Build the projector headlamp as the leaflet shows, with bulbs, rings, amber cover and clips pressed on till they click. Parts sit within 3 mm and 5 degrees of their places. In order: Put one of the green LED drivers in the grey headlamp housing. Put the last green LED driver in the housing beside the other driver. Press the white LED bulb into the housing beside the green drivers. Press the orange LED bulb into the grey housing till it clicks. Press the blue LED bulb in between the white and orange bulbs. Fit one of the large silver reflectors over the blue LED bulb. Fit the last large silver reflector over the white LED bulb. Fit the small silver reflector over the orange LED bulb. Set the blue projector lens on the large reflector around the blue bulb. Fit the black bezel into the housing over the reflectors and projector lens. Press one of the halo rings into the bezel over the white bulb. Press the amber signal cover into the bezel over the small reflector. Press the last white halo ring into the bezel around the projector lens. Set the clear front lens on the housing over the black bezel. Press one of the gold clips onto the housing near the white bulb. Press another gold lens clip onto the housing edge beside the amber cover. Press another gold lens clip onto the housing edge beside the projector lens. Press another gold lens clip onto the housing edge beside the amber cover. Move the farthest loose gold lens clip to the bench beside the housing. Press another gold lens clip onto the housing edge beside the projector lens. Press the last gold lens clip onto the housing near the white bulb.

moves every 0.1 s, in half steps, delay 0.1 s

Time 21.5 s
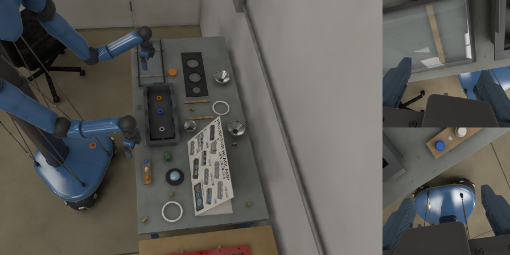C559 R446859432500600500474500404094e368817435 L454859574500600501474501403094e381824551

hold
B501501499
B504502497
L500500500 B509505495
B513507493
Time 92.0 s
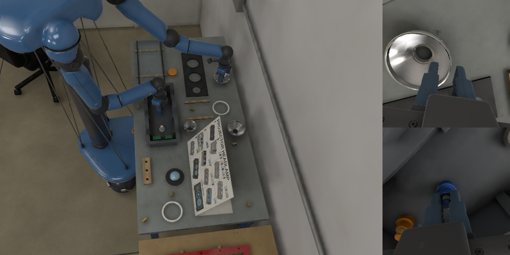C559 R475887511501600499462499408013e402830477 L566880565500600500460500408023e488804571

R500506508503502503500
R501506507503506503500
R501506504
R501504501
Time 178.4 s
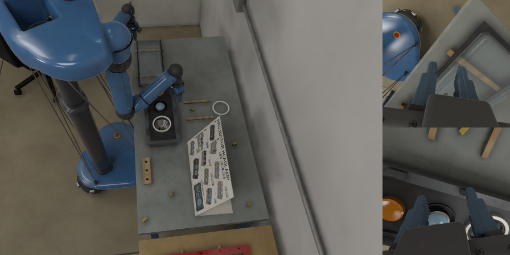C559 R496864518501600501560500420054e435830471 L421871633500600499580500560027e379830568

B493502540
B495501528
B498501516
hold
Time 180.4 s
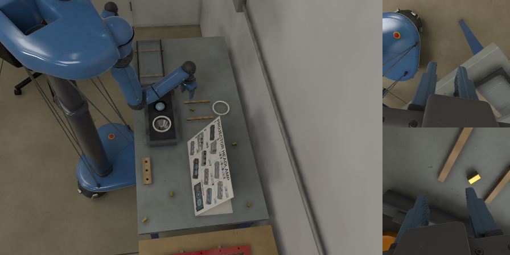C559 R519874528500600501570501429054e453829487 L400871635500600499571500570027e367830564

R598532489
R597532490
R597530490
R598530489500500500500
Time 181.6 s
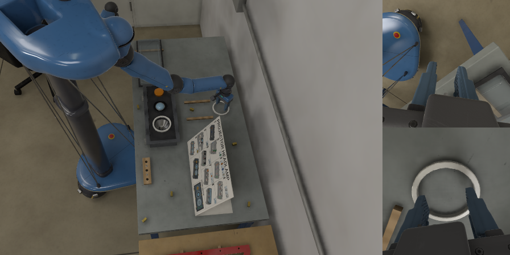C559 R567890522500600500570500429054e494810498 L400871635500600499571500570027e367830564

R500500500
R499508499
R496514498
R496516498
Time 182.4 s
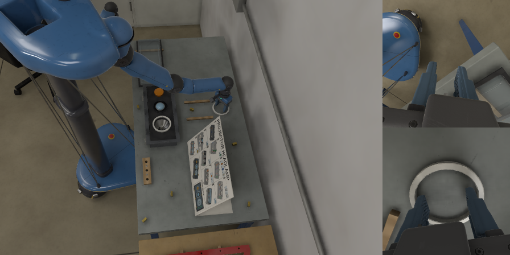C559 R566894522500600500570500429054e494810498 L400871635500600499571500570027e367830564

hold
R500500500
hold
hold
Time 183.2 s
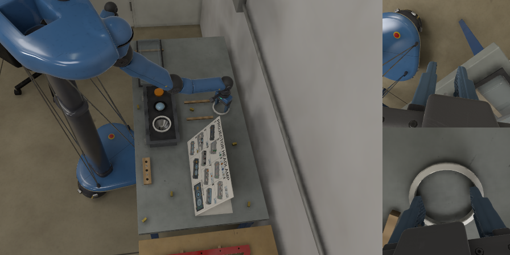C559 R566894522501600501570499429065e494810498 L400871635500600499571500570027e367830564

hold
hold
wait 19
R494484500
R489462502
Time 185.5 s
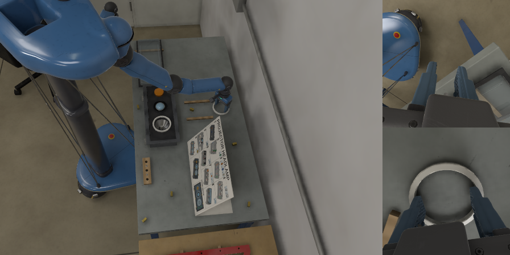C559 R566893522501600500570500429065e493811498 L400871635500600499571500570027e367830564

R477454513
R456460523
R435468538
R419474547
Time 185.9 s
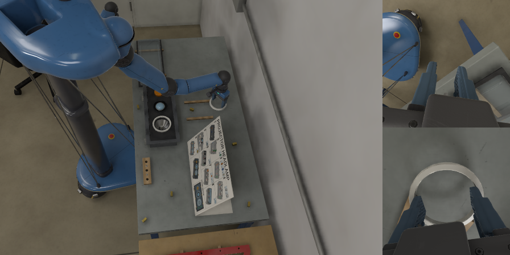C559 R557884527501600500570500429065e483817497 L400871635500600499571500570027e367830564

R410478552
R410478552
R411478551
R410480552
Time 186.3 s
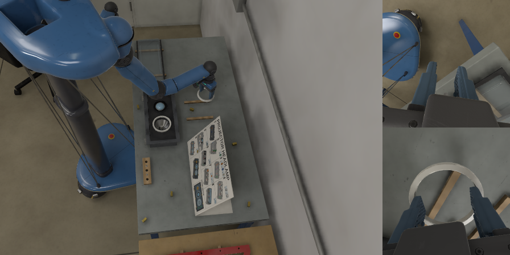C559 R538879539501600500570499429065e469824497 L400871635500600499571500570027e367830564

R410480552
R410478552
R410478552
R411478551
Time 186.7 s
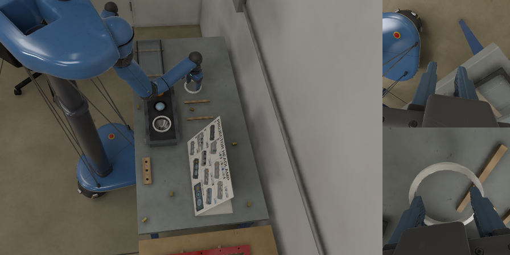C559 R518874550501600500570499429065e459827497 L400871635500600499571500570027e367830564

R413478553
R411478554
R413478553
R414480548
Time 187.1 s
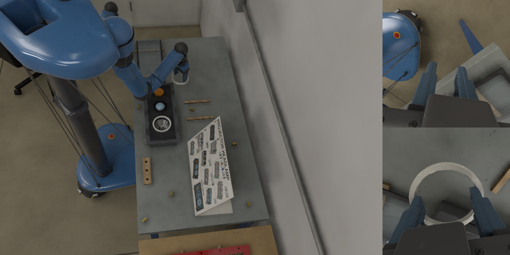C559 R501870560501600500570499429065e454827498 L400871635500600499571500570027e367830564

R427484542
R448486532
R472492517
R491498505
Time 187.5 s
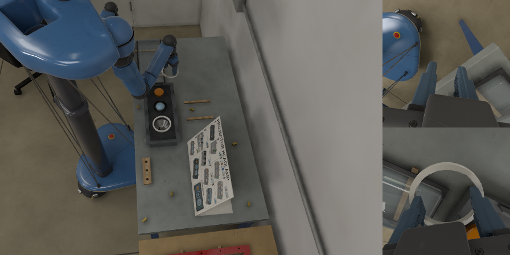C559 R487866568501600500570499429065e450828500 L400871635500600499571500570027e367830564

hold
hold
hold
B500500499
B499499497
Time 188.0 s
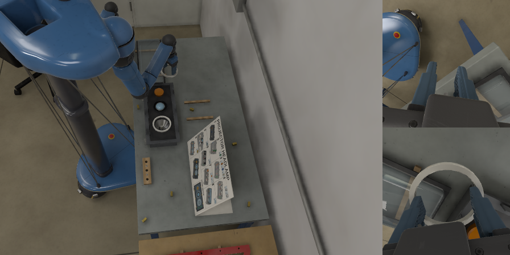C559 R487866568500600500570500429065e450827500 L400871635500600499571500570027e367830564

B499499495
B498499494
B498499492
B497498491
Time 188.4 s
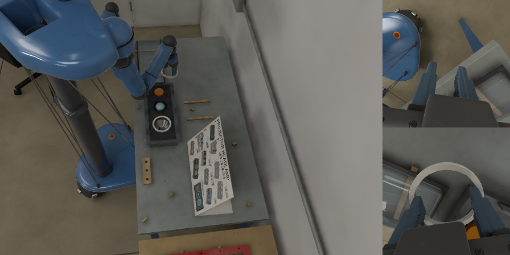C559 R487866566500600500569500428065e450827498 L402871634500600499572500569027e368830564

B497498489
B497497488
B497497486
B497497485
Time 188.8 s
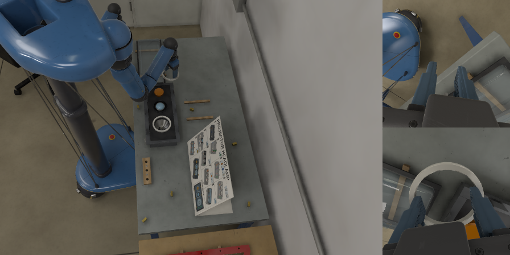C559 R489866562500600500567500426065e450827495 L406871632500600499574500567027e370830563

B496497484
B496497484
B495497484
B495497483
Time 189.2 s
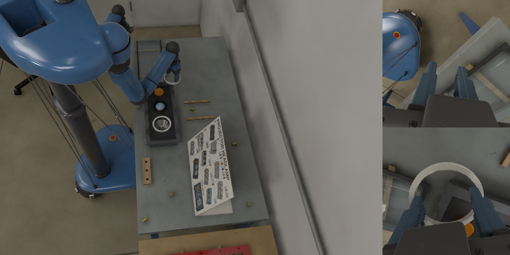C559 R492866554500600500563500422065e449827489 L413871628500600499578500563027e373830561

B496497483
B496497483
B496496483
B496496483
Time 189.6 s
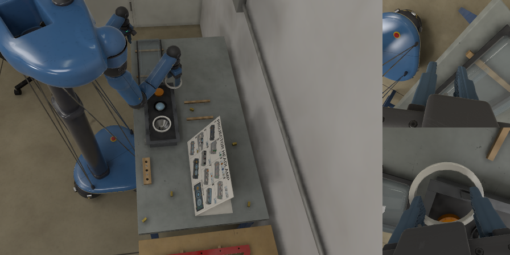C559 R494866546500600500559500419065e447828483 L418871625500600499581500559027e376830560

B496497484
B496497485
B496497486
B496498487
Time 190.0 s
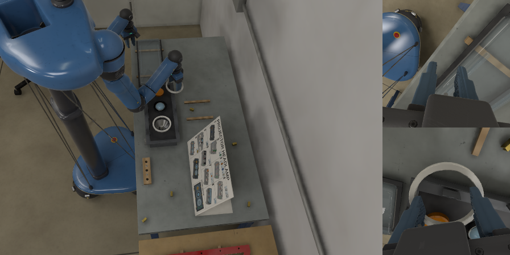C559 R495866539500600500555500417065e447828479 L424871621500600499583500555027e378830558

B497498488
B498498489
B498498491
B498499492
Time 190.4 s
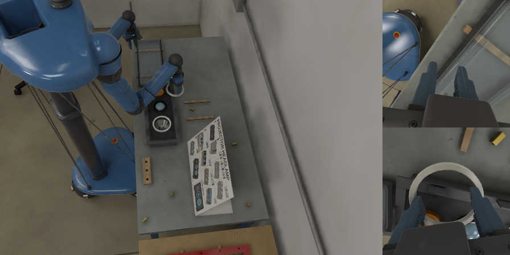C559 R496866533500600500552500415065e445827475 L428871618500600499586500552027e380830557

B498499494
B499499496
hold
B499499497
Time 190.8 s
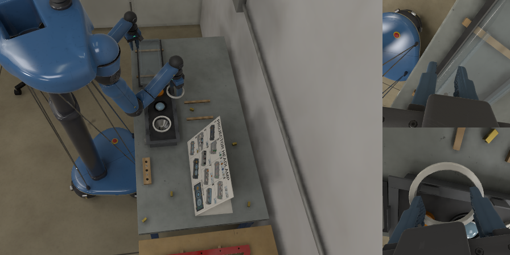C559 R497866530500600500551500414065e445828473 L430871616500600499586500550027e380830556

B497497487
B493495472
B488492457
B485489445
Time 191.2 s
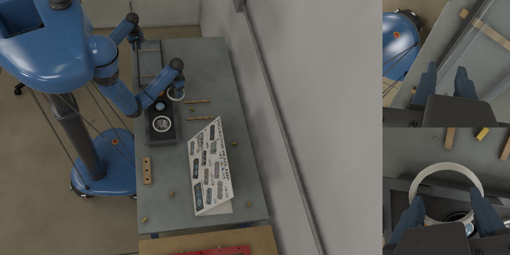C559 R498866522500600499545499411065e441827465 L436872612500600499589500545027e384830553

B483488436
B482488432
B482488433
B484489439
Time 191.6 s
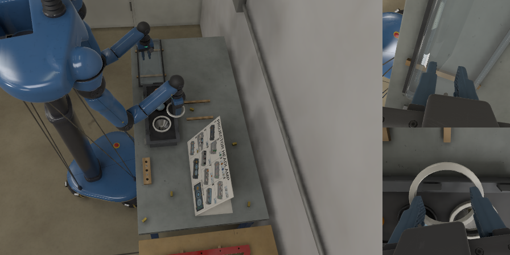C559 R497866490500600500527500404065e431827446 L454871590500600500596500527027e392830544

B486491448
B490493460
B494495474
hold
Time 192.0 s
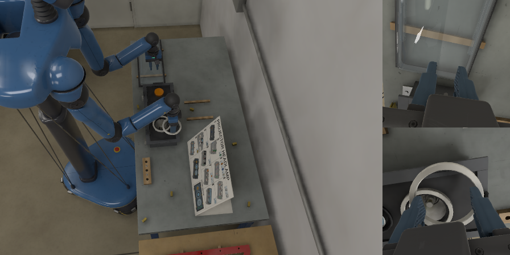C559 R493866469500600500514500401065e423828436 L464871574500600500599500514027e395830538

hold
hold
hold
hold
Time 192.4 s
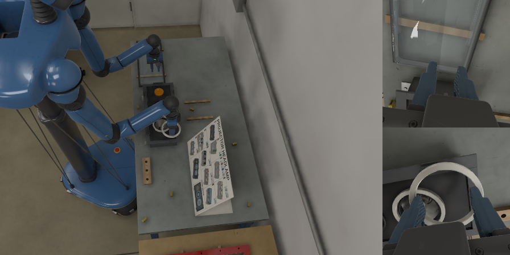C559 R493866467500600500512500401065e422828435 L465871572500600499599500512027e396830537

hold
hold
hold
hold
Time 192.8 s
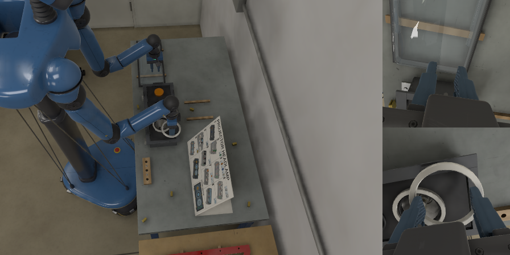C559 R492866467500600500512500401065e422827435 L465871572500600500599500512027e396830537

hold
hold
hold
hold
